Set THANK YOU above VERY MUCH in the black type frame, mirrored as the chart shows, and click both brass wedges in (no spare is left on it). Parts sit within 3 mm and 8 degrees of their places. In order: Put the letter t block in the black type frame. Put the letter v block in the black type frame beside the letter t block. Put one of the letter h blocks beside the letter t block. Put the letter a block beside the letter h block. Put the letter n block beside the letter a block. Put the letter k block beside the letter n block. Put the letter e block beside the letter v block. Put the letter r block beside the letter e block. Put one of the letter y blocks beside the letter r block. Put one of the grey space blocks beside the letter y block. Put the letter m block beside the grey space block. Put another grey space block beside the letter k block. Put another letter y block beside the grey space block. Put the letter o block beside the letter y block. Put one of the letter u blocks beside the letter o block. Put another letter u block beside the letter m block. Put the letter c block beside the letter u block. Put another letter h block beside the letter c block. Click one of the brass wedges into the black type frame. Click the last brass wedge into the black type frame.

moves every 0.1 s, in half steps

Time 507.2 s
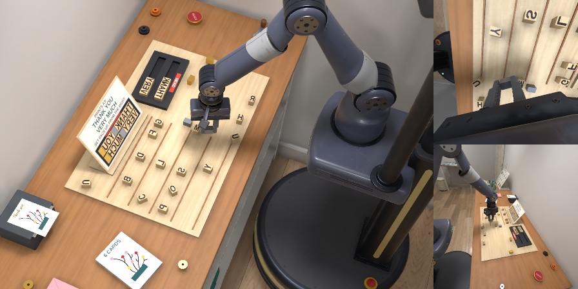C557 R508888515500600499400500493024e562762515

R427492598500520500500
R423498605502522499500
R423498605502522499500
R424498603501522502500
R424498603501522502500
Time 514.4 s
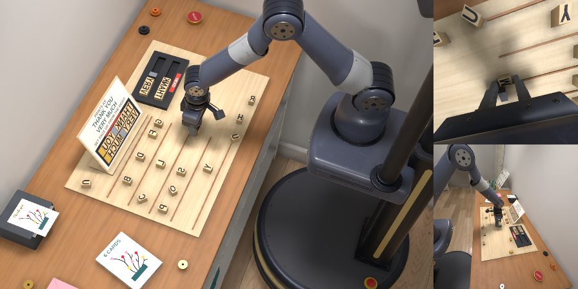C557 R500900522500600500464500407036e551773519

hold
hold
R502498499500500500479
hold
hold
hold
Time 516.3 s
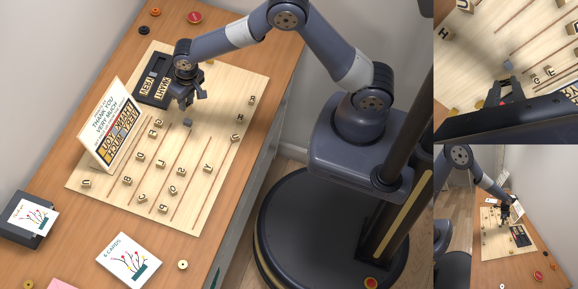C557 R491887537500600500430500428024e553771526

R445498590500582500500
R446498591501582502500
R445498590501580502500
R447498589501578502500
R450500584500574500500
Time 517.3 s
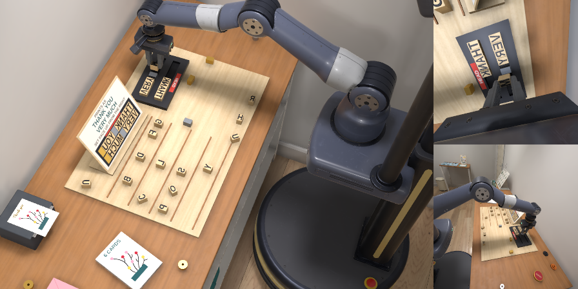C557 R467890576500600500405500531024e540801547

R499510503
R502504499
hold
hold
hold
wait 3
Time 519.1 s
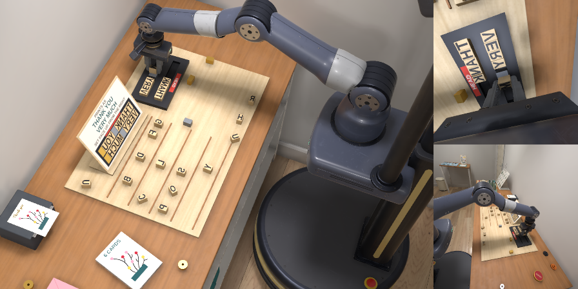C557 R466897576499600501405499532025e539805547

hold
R502522493497500499500
hold
hold
R504506494
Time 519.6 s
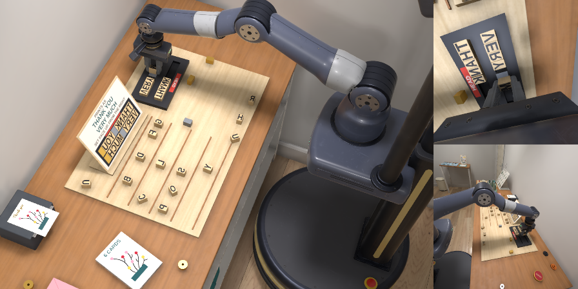C557 R466897576500600501405500532024e538806547

R505494496
R506480498
R503468503
R503472503
R503482501
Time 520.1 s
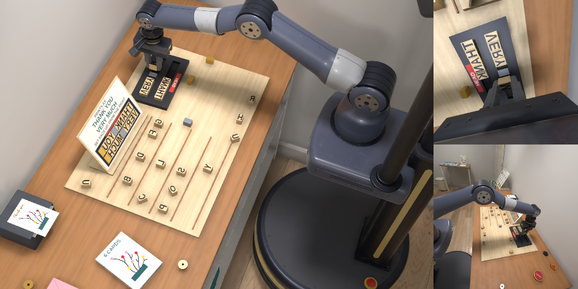C557 R466892576500600500405500532024e539803547

hold
hold
hold
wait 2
R503508503502500508500
R504518505504500513500
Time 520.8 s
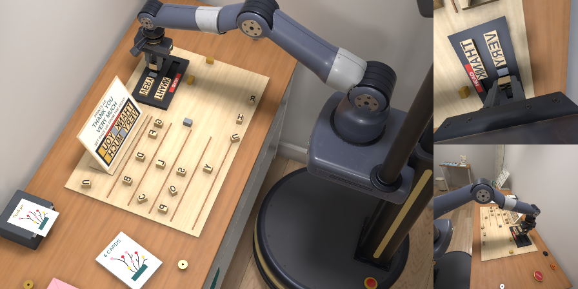C557 R466893577497600501405497532024e540801547

R503522503505500515500
R503520501504500511500
R503516501502500508500
R503510501
R504506499
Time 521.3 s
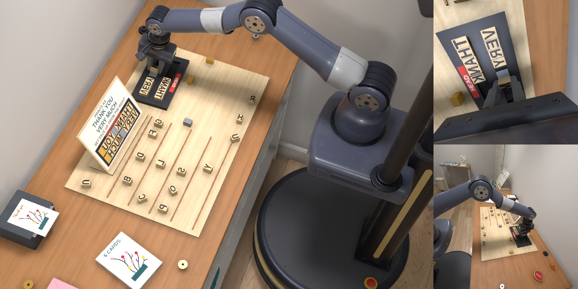C557 R466897577489599503406489531024e542798547

R508506498499500498500
R508508498497500490500
R504510499497500484500
R501512497497500484500
R499516496496500489500
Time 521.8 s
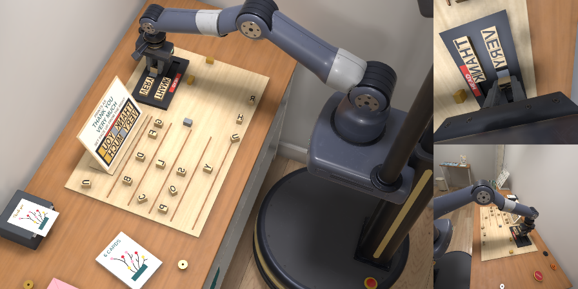C557 R467897577498600501405497532024e540803547

R498518494
hold
R500520494
hold
hold
hold
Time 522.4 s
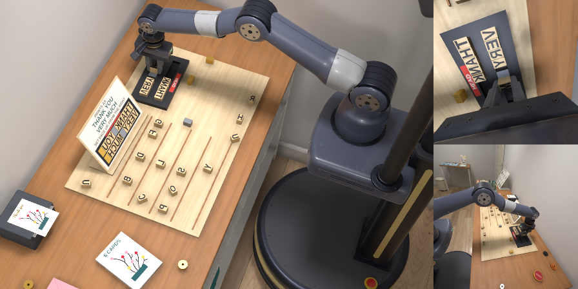C557 R466897577499600501405499531024e539806547

R501508496
R501496497
R502482499
R503468501
R505470503
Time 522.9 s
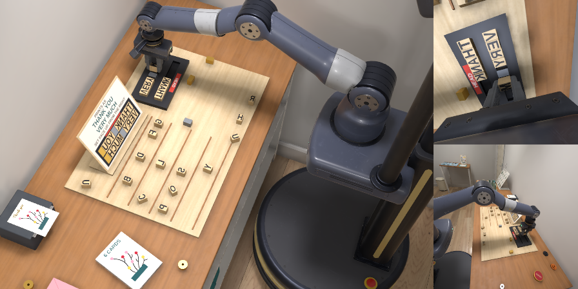C557 R466894577500600500405500531024e539803547

R504482501
R502492499
hold
hold
hold
hold
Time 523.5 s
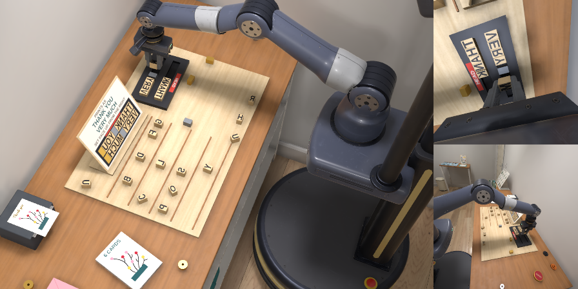C557 R466892577500600500405500532024e540802547

R503508501498500492500
R503516501495500485500
R502522499495500485500
R502520499497500490500
R502516499498500494500
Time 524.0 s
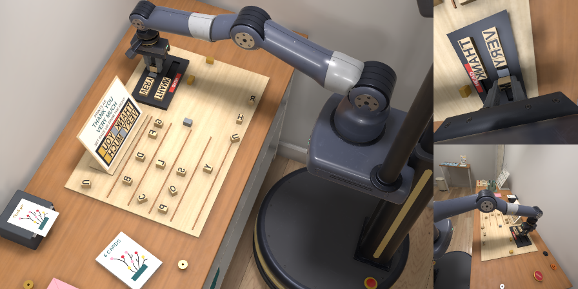C557 R466897577510599497406511531024e537815548

R502512499
R500506500
R498506501501500502500
R498508501502500508500
R500510500505500515500
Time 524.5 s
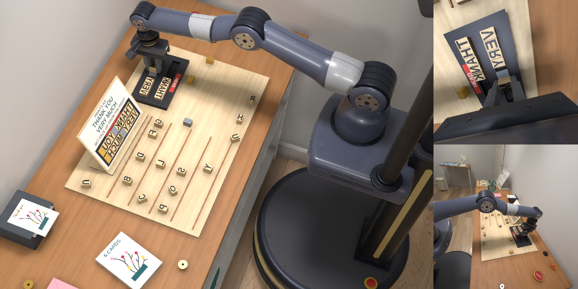C557 R466897577507600498405507531024e536815548

R503512497505500515500
R504516492504500511500
R504516492
R504518492
hold
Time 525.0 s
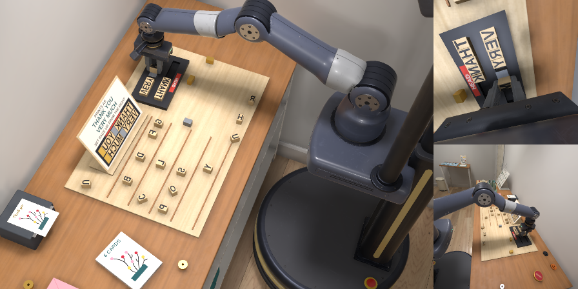C557 R466898577500600500405500532024e539806547

hold
hold
R503508495
R503496497
R504480499
R504468501
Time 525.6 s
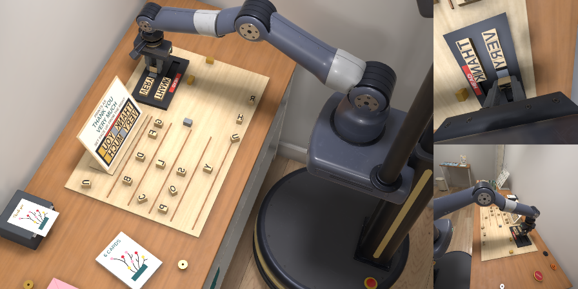C557 R466895576500600500405500531024e539805547

R504470501
R503482501
hold
R503496501
hold
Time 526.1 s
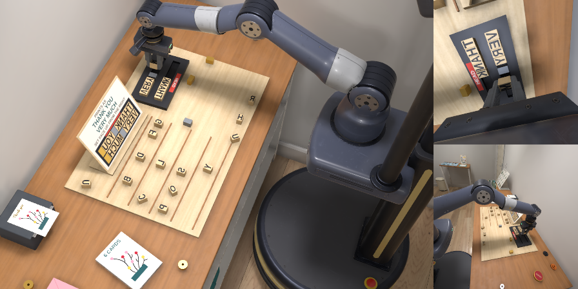C557 R466892577500600500405500531024e540803547

hold
hold
R502508499498500494500
R502516499496500487500
R500522500496500487500
